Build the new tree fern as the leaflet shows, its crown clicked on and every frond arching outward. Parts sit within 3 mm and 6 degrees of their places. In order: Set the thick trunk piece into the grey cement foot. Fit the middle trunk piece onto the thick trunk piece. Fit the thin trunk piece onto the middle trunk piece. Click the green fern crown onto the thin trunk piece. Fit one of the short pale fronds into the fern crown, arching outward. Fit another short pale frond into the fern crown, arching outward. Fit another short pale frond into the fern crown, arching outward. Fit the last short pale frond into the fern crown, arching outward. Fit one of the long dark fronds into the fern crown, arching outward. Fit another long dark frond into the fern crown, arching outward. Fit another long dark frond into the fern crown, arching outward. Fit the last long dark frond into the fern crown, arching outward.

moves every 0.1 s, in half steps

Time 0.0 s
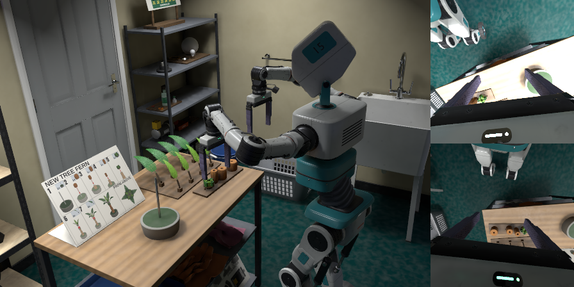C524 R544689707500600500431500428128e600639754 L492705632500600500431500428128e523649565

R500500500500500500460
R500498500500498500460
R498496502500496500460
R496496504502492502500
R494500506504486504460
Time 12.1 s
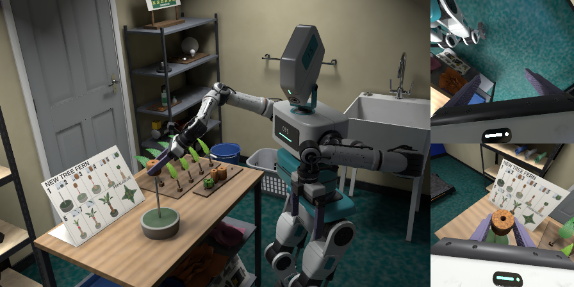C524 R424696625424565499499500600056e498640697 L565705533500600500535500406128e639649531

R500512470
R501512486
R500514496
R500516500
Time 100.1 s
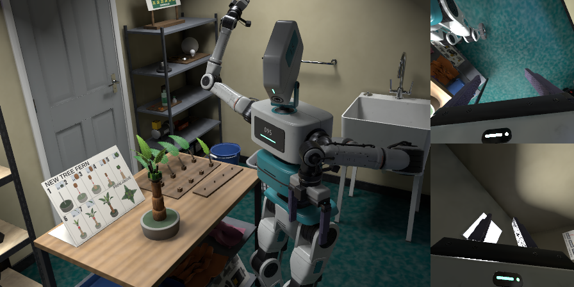C524 R542541821542452577451559564061e488641750 L562698517500600500549500413128e636643525

Re471476462
Re473474460
Re475470456
Re476466454
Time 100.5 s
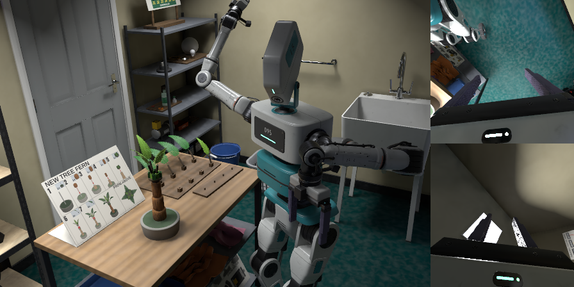C524 R542541821542452577451559564061e482635741 L562698517500600500549500413128e636643525

Re480464451
R500502500e484462449
Re490460449
R499514510496498502500e492466454
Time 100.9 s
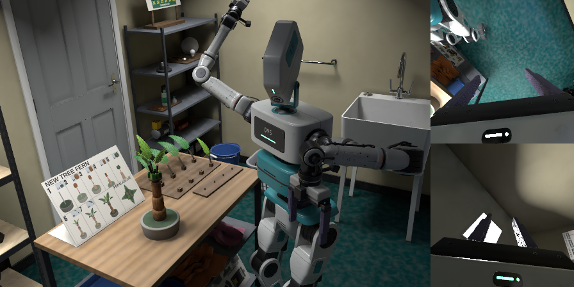C524 R542541821542452577451559564061e479627730 L562698517500600500549500413128e636643525

R493560537482494505500e492486473
R487602561473492508500
R481620568469492510500
R479624562467490511500
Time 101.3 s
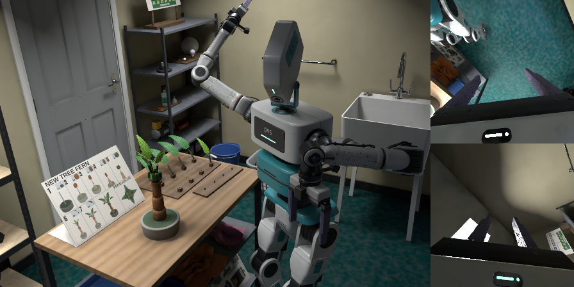C524 R539560832540468586445566550061e477627727 L562698517500600500549500413128e636643525

R476624550467490511500
R473626544465490511500
R469630539465490511500
R466630531467490511500
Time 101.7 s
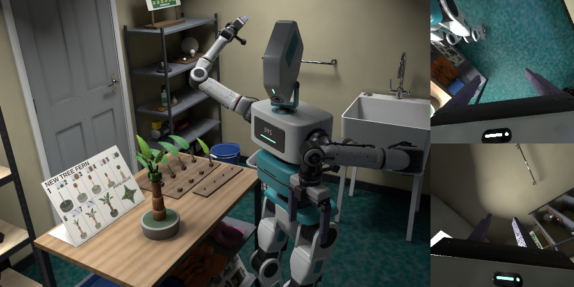C524 R533588842535494594436572528061e475629724 L562698517500600500549500413128e636643525

R464630523465490511500
R461630515465490509500
R458632507465490509500
R456632501465490509500
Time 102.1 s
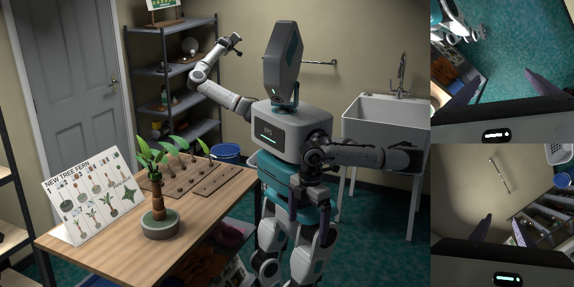C524 R524617846527521594431572504061e472630721 L562698517500600500549500413128e636643525

R455628491465490509500
R455626483464490507500
R454624473464490507500
R451622466464492507500
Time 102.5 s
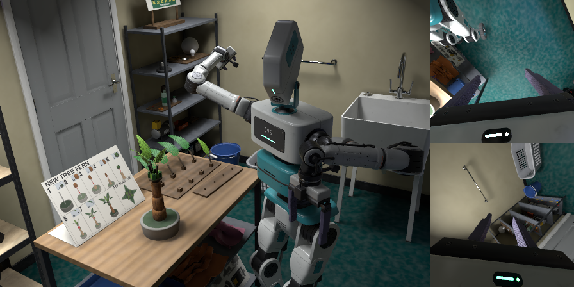C524 R514645842519546587427566481061e470632718 L562698517500600500549500413128e636643525

R451622458462492505500
R450620452462490505500
R452614444462490505500
R451608436462490505500
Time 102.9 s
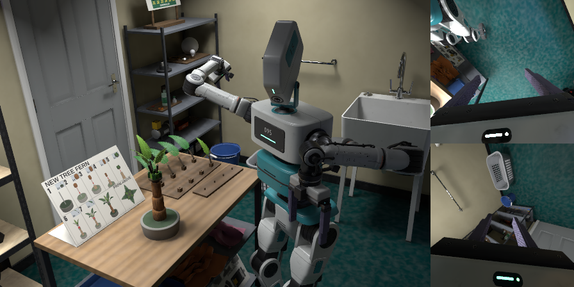C524 R503671832511569572428555459061e469633713 L562698517500600500549500413128e636643525

R452606425462490503500
R454602417462488501500
R455596411462488501500
R457590405462488501500
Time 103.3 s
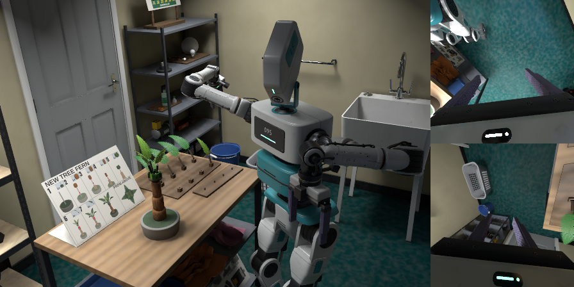C524 R493694814505586551432540439061e467633708 L562698517500600500549500413128e636643525

R460584399460488501500
R462578393460488499500
R465570386460488497500
R471564382460486497500
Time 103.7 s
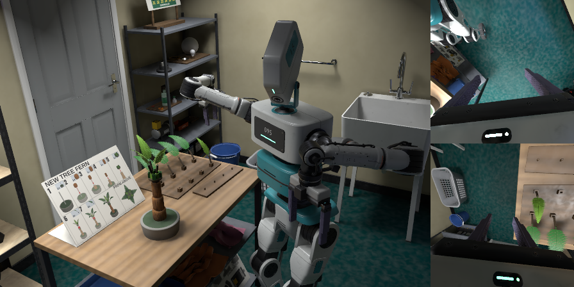C524 R485712790503597524438521424061e466633701 L562698517500600500549500413128e636643525

R474558376460486495500
R481548381463486495500
R488532417474490496500
R494518454484494497500
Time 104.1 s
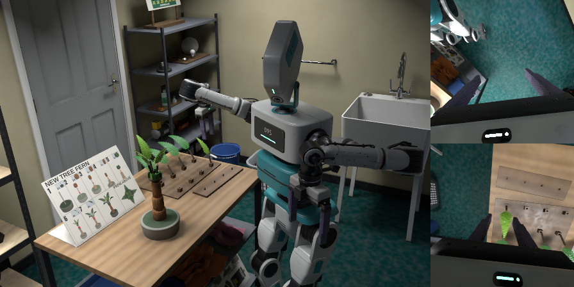C524 R481722766506600499447502415061e466633695 L562698516500600500549500413128e636643525

R499508482
R500502496
hold
hold
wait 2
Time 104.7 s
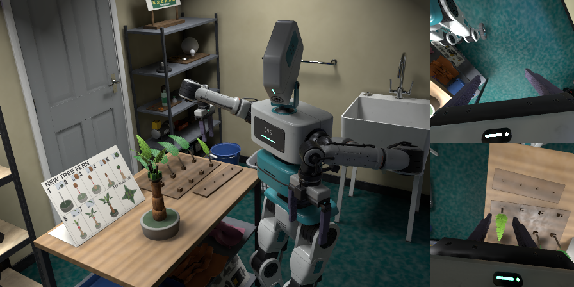C524 R481723764506600496448500415061e466633695 L562698517500600500549500413128e636643525

R500500502
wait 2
R488540507
R479580512
R481588510e490534531
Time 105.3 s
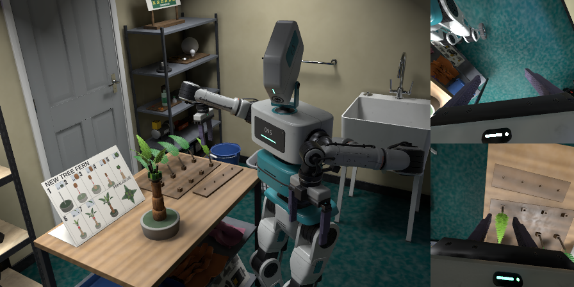C524 R478732765507600496448500415061e464637698 L562698517500600500549500413128e636643525

R487574507
R494552502
R498532500500500502477
R500516500
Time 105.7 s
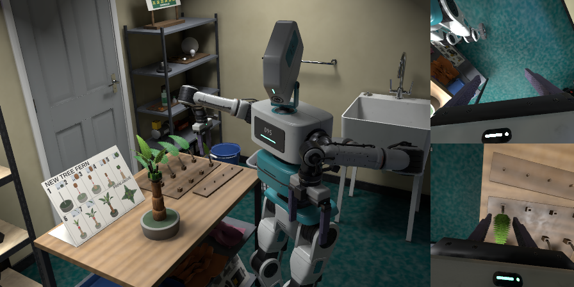C524 R477744766506600496448500415061e463642703 L562698517500600500549500413128e636643525

R500506502
R500502500
hold
hold
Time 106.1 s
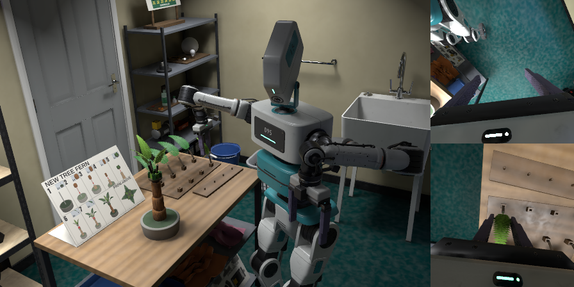C524 R477745766506600496448500415048e463643703 L562698517500600500549500413128e636643525

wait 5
R500502498
hold
R502502498500500500500
hold
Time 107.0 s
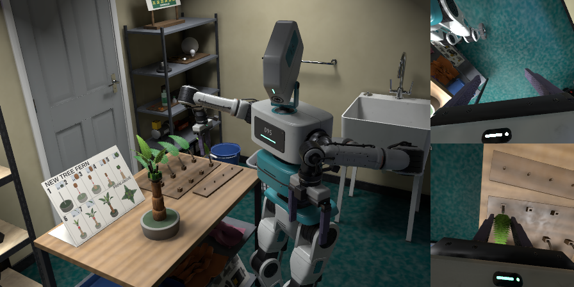C524 R477745766506600496448500415048e463642702 L562698517500600500549500413128e636643525

R500498498
R500480498
R500460498
R498448494
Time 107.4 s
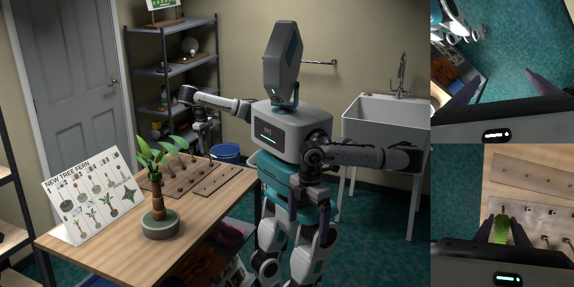C524 R477741765506600497448500415048e463641701 L562698517500600500549500413128e636643525

R493446487
R490460471
R487476457
R490488469
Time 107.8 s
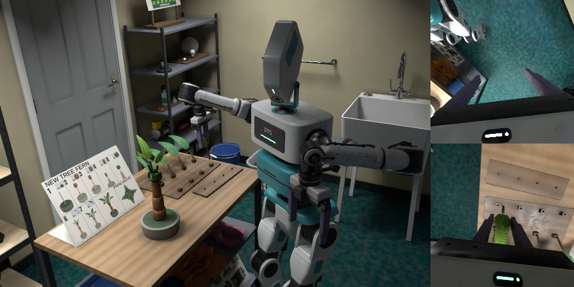C524 R475732759506600496448500415048e465636692 L562698517500600500549500413128e636643525

hold
hold
hold
hold
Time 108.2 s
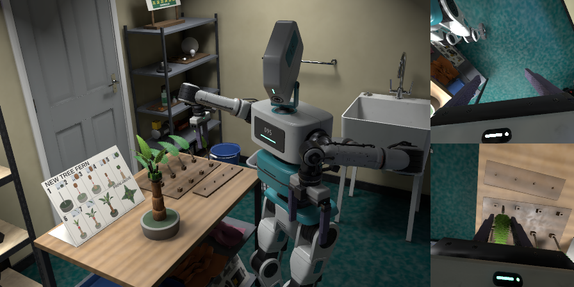C524 R474731758506600496448500415048e465636691 L562698517500600500549500413128e636643525

hold
B500500504
B500500513
B500500527
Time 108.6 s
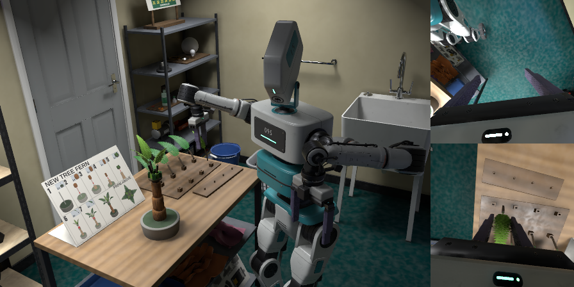C524 R471731755506600496450500413048e464636689 L566698516500600500551500414128e638643526

R500500498 B500500541
R498500498 L502500500 B500500553
L504500500 B500500562
R500500498 B500500568
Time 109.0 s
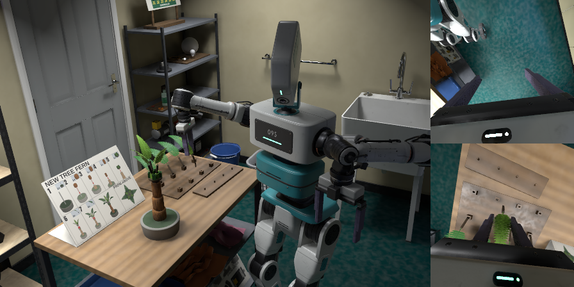C524 R454731735507600497465500406048e459636671 L589698516500600500565500424128e656643538

B500500571
B500500571
B500500568
B500500562
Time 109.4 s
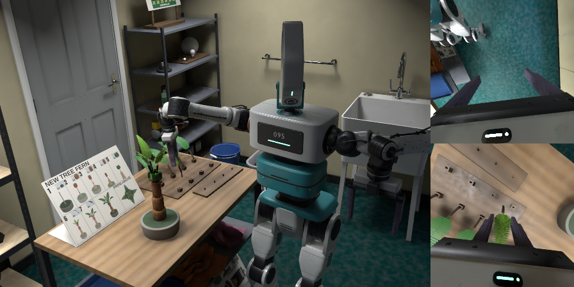C524 R438731707507600499486500401048e457636644 L617698522500600500580500440128e678643557

B500500554
B500500543
R500500502 B500500530
L498500500 B500500516
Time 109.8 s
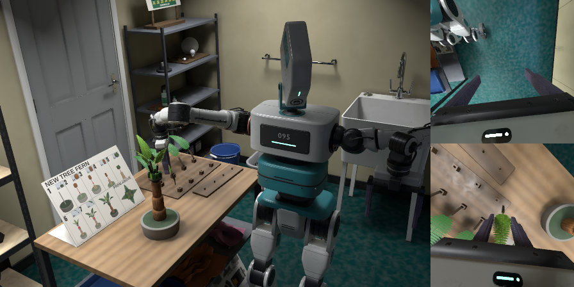C524 R433731690507600500498500400048e459636628 L631698527500600500586500449128e690643572

R500500504 L496500498
hold
L500500500
hold
hold
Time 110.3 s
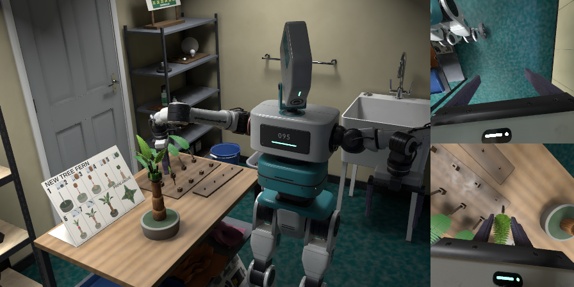C524 R432731690507600500498500400048e458636628 L631698527500600500586500450128e690643572

R495472490500482500500
R490440481500464500500
R490418469500444500500
R487410461500430500500
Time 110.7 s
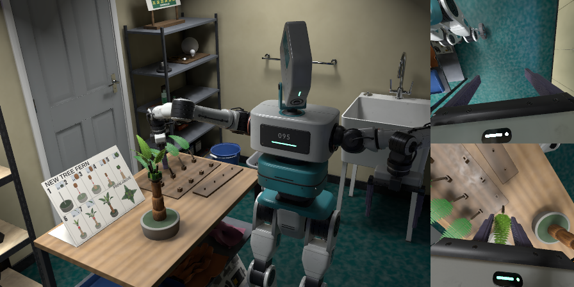C524 R431720686507600501524500403048e464630624 L631698527500600500586500450128e690643572

R487410457500424500500e555446480
R487412459500424500500e555444488
R489414459500424500500
R491418459498424500500
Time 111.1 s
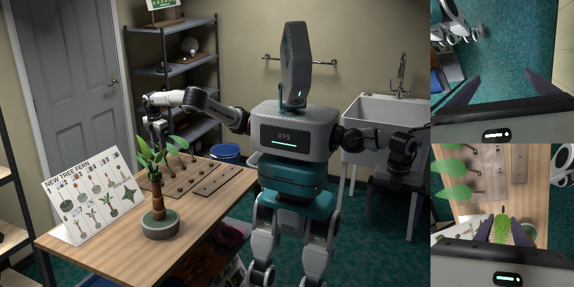C524 R428700677504600505574500433048e477619620 L631698527500600500586500450128e690643572

R491420459498424500500
R493422458500424500500e551456508
R495424458500424500500e551456512
R497426458498426500500e545460517
